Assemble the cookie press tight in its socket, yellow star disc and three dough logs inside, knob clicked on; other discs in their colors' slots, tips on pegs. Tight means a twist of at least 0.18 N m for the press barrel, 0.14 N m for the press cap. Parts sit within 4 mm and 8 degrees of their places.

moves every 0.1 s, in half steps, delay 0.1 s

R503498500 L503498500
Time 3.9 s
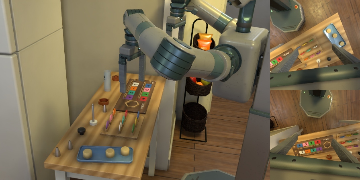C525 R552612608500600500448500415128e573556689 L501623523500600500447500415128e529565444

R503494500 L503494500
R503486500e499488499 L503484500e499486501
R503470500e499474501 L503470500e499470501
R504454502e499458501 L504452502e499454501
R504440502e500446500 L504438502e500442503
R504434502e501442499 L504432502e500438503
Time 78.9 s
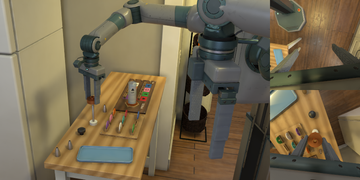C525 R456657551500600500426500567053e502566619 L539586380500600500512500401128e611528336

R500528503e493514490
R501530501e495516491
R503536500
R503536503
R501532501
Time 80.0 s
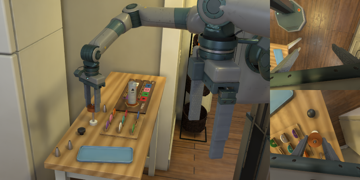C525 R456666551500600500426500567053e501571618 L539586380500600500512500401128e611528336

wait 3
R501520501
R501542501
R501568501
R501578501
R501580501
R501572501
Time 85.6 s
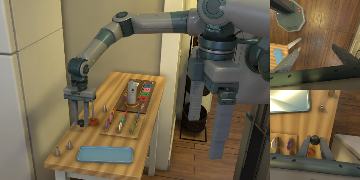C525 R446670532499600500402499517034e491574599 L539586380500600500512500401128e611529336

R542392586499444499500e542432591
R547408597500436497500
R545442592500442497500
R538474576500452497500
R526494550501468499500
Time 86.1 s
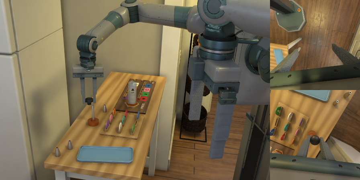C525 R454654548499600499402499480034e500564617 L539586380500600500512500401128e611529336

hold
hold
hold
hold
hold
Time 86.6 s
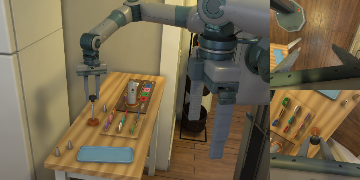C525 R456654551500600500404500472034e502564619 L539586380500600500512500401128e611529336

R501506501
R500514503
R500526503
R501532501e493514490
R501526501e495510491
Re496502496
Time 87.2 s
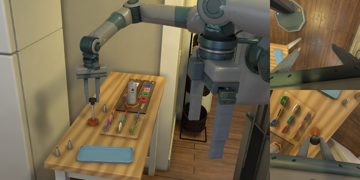C525 R455658551500600500404500473034e502565618 L539586380500600500512500401128e611528336

hold
hold
hold
hold
R503514503
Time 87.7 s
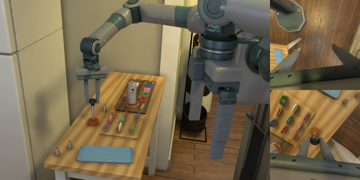C525 R455659551500600500404500473034e502565618 L539586380500600500512500401128e611528336

R503524503
R503526503
hold
hold
hold
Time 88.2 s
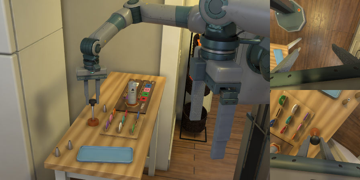C525 R455659551499600500404499473035e501566618 L540586380500600500512500401128e611528336

hold
hold
R504504504
R504482504
R505452506499498499500
R511418512499492499500
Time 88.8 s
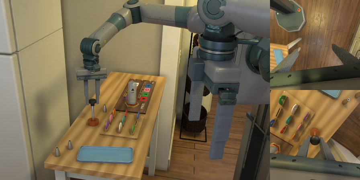C525 R455658552500600500404500472034e502565619 L539586380501600500512500401128e611528336

R527386524500476500500
R546374542500458500500e543438550
R566382564500438500500
R578398581500422500500
R586422590500412500500
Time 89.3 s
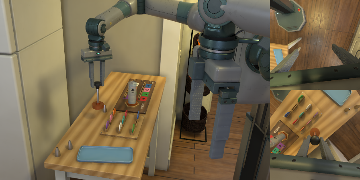C525 R464636560499600500416499445034e512555630 L539586380500600500512500401128e611528336

R590438594501408499500
R593450594500406497500
R593454594501406499500
R593458594501406499500
R595460594501406499500e615510569
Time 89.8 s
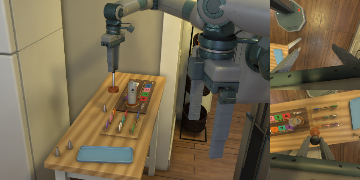C525 R481625578499600499465499406034e533554647 L539586380500600500512500401128e611528336

R595466594501404499500e620512562
R591472593501406499500
R581488581501418499500
R566502564500434497500
R543508542500458497500
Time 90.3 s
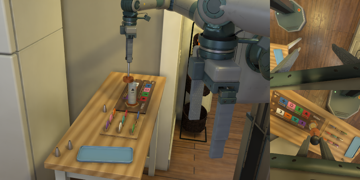C525 R498621595499600500524500403034e556558658 L539586381500600500512500401128e611528336

hold
hold
hold
hold
hold
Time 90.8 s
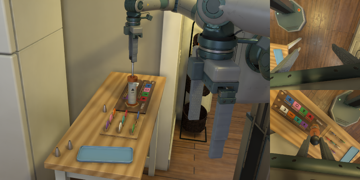C525 R500622598500600500533500406034e559559659 L539586380501600500512500401128e611528336

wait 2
R501506499
R501514499
R501526499
R503534500
R503540500
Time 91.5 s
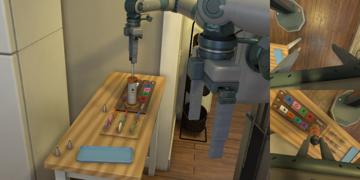C525 R500625598500600500533500406034e559560659 L539586380500600500512500401128e611528336

R503544500
R501544501
R501542501
R501530501
hold
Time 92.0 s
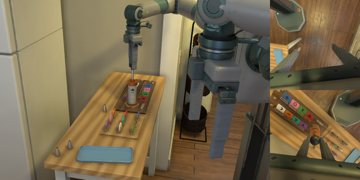C525 R500633598500600499533499406034e559561659 L539586380500600500512500401128e611528336

hold
hold
hold
R503498500500500500536
hold
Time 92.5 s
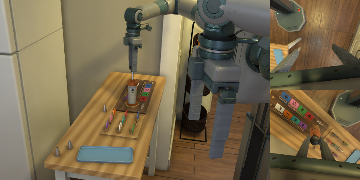C525 R500635598500600499533499406037e559562659 L539586380500600500512500401128e611528336

hold
hold
R503502500
R503518500
R503540500
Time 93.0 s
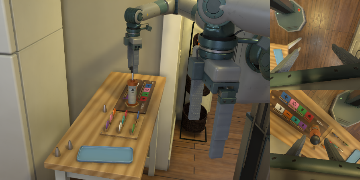C525 R501635598500600499533499406070e559562659 L539586380500600500512500401128e611528336

R503566500501500501500
R501582499
R501582499
R503572500
R503548500
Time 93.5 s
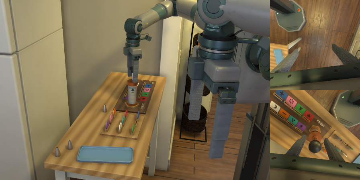C525 R500650598500600500533500406070e557564659 L539586380500600500512500401128e611528336

R503524500500500500460
R503508500500500500460
R503500500500500500460
R501500501501500501490
R501500501500504500490
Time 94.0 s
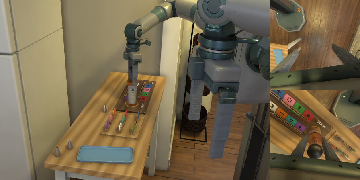C525 R501653598500600500533500406053e556565658 L539586380500600500512500401128e611528336

R501500501500528500490
R501502501500558500500
R501502501501596501500e496496498
R501502501500624500500
R500502503500642500500
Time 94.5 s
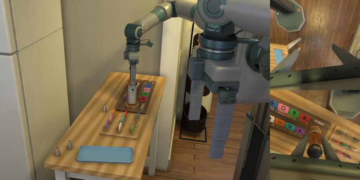C525 R501653598500600500491500400052e557564658 L539586380500600500512500401128e611528336

R500504503500650500500
R500504503500654500500
R501504501500656500500
R501504501500656500500
R501504501501656499500e496498498 Le500498503
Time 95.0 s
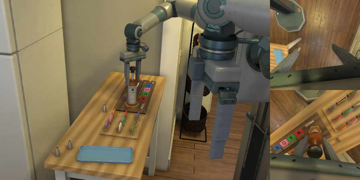C525 R501653598500600500409500458052e557565658 L539586380500600500512500401128e611528336

R501504501501656499500
R501504501501656499500
R501504501501656501500
R501504501501656501500
R501504501501656501500
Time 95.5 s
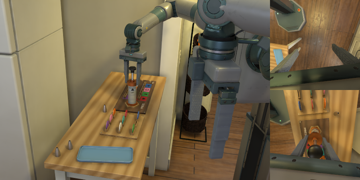C525 R501653598500600500420500560052e557565658 L539586380500600500512500401128e611528336

R500504503500656500500
R500504503500656500500e496498501
R500504503500656500500
R500504503503656500500
R501504501503656500500
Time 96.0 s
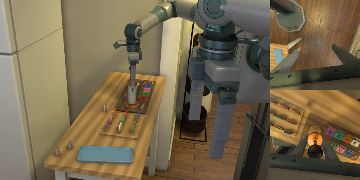C525 R501653598500600499514501599052e557565658 L539586380500600500512500401128e611528336

R501504501503656500500
R501504501501656501500
R500504503500656500500e497498500
R500504503500652500500
R500504503500636500500
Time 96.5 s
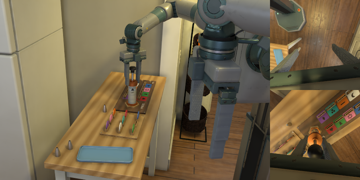C525 R501653598500600500593500536052e557565658 L539586380500600500512500401128e611527336

R501504501500612500500
R501504501500574500500
hold
hold
hold
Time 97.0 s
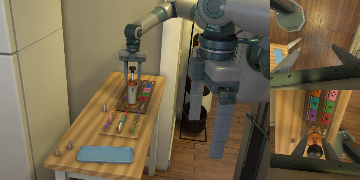C525 R501654598500600499599500486052e557565658 L539586380500600500512500401128e611527336

hold
hold
R501502501500500500514
hold
R501502501
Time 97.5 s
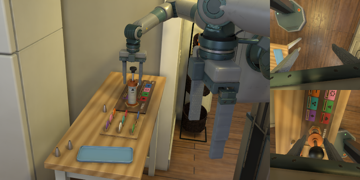C525 R500654598500600499599500485066e557565658 L539586380500600500512500401128e611528336

R501498501501500501500
R503498500501492501500
R503498500500454500500
R501498499500408500500
R501500501500374500500
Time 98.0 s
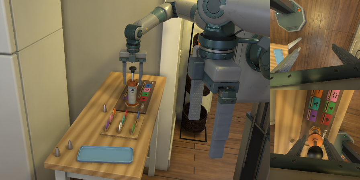C525 R501654598500600500600500497066e557565658 L539586380500600500512500401128e611528336

R501500501500356500500
R501500501500350500500e497494500 Le500498503
R501498501500348500500
R501498501499346501500
R503498500499346501500
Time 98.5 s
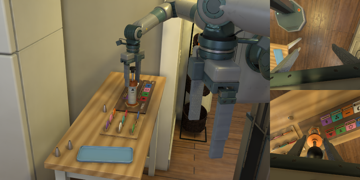C525 R500654598500600500549500587066e556565658 L539586380500600500512500401128e611528336

R503500500500346500500
R501498499500348500500
R501498499500348500500
R501498499499348499500
R503498500499346499500e497496500
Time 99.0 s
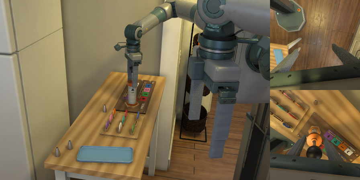C525 R500654598500600500457500590066e557565658 L539586380500600500512500401128e611528336

R503500500499346499500
R503500500499346501500
R503500500499348501500
R503498500499348501500
R500498500500348500500e496494498 Le500498503
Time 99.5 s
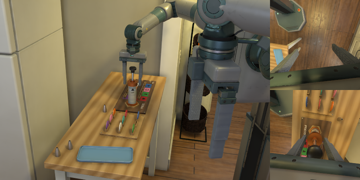C525 R501654598500600500400500507066e557565658 L539586380500600500512500401128e611527336

R500498500500348500500
R500498500500346500500
R503498500500346500500
R503498500500350500500
R503498500500372500500
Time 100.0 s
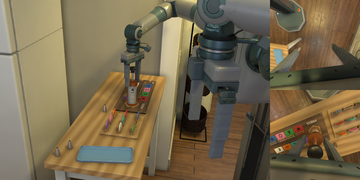C525 R500654598500600500453500412066e557565658 L539586380500600500512500401128e611527336

R503498500500400500500
R503498500500436500500
R501500499500466500460
R501500499500488500460
R501500501500496500460
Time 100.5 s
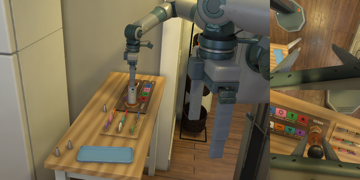C525 R500654598500600500497500400052e557565658 L539586380500600500512500401128e611527336

R501498501500500500490
R501498501500504500490
R503500500500528500490
R503500500500558500500
R503500500500594500500e494496500
R501500501500622500500
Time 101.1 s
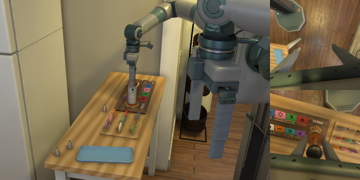C525 R500654598500600500479500402053e556565658 L539586380500600500512500401128e611527336

R500500500500638500500
R500500500500646500500
R500500500501650501500
R501500501501650501500
R501500501501650501500
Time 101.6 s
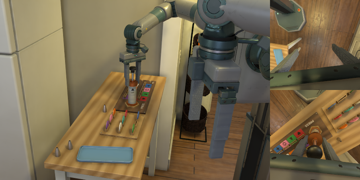C525 R501654598501600500408501460053e556565658 L539586380500600500512500401128e611527336

R501500501501650501500e500496500 Le499498501
R500500500501652501500
R500500500501652501500
R500500500501650501500
R499500501503650503500
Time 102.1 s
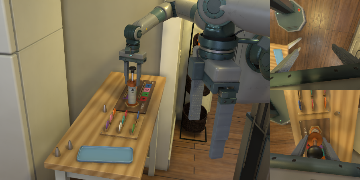C525 R501655598501600500414501550053e556565658 L539586380500600500512500401128e611527336

R500500503503650503500
R500500503503652503500
R500500503503652503500
R500500503503650500500e496496501
R500500503503650500500
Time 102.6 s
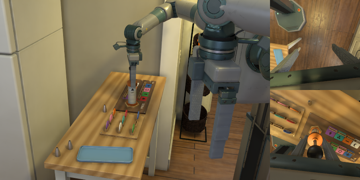C525 R501655598500600499510501600053e557566658 L539586380500600500512500401128e611527336

R500498503503650500500
R501498501503650500500
R503498500503648500500
R503498500501638499500
R503498500501626499500
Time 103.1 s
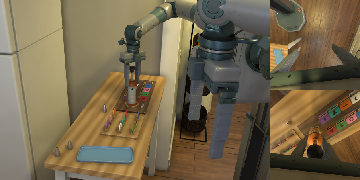C525 R500655598499600499590501544053e557566658 L539586380500600500512500401128e611527336

R503498500500608500500
R501498499500590500490
R501498499500560500490
R501498501500534500490
hold
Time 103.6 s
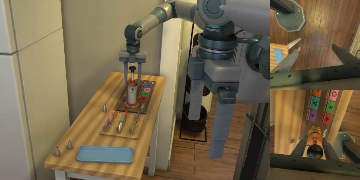C525 R501655598500600500599500483054e556566658 L539586380500600500512500401128e611527336

hold
hold
hold
R501498499
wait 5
R503498497
hold
hold
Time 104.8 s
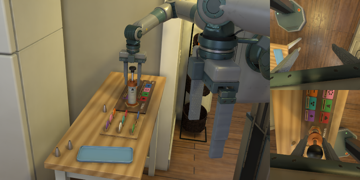C525 R501655598500600500598500480053e556566658 L539586381500600500512500401128e611527336

hold
R501498499500502500513
hold
hold
hold
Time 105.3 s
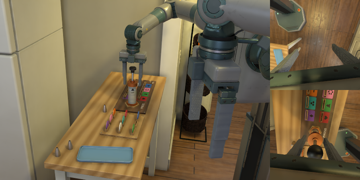C525 R501655597500600500598500479066e556566658 L539586380500600500512500401128e611527336

R503494500
R503474500
R503446500
R501414501
R501390501
